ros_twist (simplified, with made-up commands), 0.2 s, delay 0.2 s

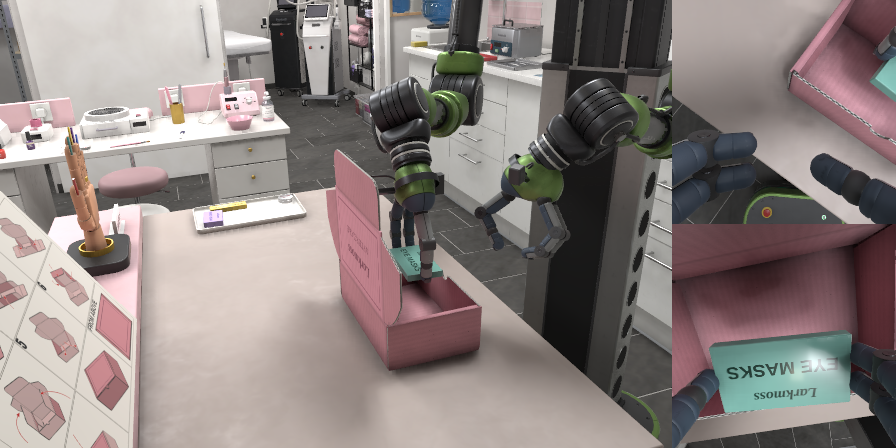R 564 -19 112, 0 0 -100, -57 -82 0, 94, tips 0 -56 146, 12 54 147, -12 55 147. L 496 113 127, 43 1 -90, 1 -100 0, 34, tips 0 26 129, 12 -26 130, -12 -25 131. Base. Camera 1237 480 527, -65 -65 -39, -69 72 -5

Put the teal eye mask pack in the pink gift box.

right_twist: {linear: {x: 0.003, y: 0.008, z: 0.001}, angular: {x: 0.00, y: 0.00, z: 0.00}}
right_gripper: {position: 0.079}
right_thumb: {thumb_x: 0.000, thumb_y: 0.000, thumb_z: 0.000}
right_index: {index_x: 0.000, index_y: 0.000, index_z: 0.000}
right_middle: {middle_x: 0.000, middle_y: 0.000, middle_z: 0.000}
left_twist: {linear: {x: 0.000, y: 0.000, z: 0.000}, angular: {x: 0.00, y: 0.00, z: 0.00}}
left_gripper: {position: 0.034}
left_thumb: {thumb_x: 0.000, thumb_y: 0.000, thumb_z: 0.000}
left_index: {index_x: 0.000, index_y: 0.000, index_z: 0.000}
left_middle: {middle_x: 0.000, middle_y: 0.000, middle_z: 0.000}
cmd_vel: {linear: {x: 0.000, y: 0.000}, angular: {z: 0.00}}
